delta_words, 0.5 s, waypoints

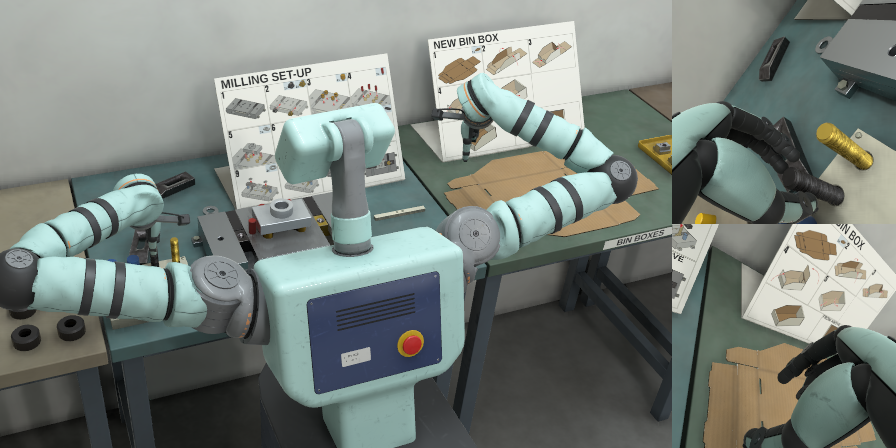R 316 934 1524, 0 100 0, 26 0 97, 29, tips 13 11 104, 13 68 105, 5 36 62. L -317 1046 1309, 0 100 0, 19 0 -98, 27, tips 13 -20 105, 20 -59 105, 5 -59 105. Base. Camera 1135, 2 60 80, 100 -4 0

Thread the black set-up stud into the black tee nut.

R right 0 open 1t500500500i500500500m500500500 L right 0 close 13t500493499i500506500m500506500 B500500500
